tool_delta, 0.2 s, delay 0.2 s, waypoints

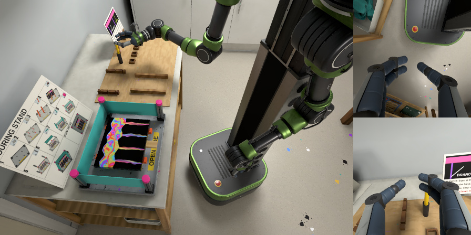R -345 744 1057, -99 14 8, 8 1 100, 27, tips 0 -23 146, 12 21 147, -12 22 146. L 284 1075 416, -4 100 -2, 93 5 37, 20, tips 0 19 145, 12 -18 146, -12 -18 146. Base. Camera 1748, -2 82 58, 100 2 0

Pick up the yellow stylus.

R483536528500515500501t500499500i500500500m500501500 L500500500500500500501t500500501i500500501m500500501 B500500500
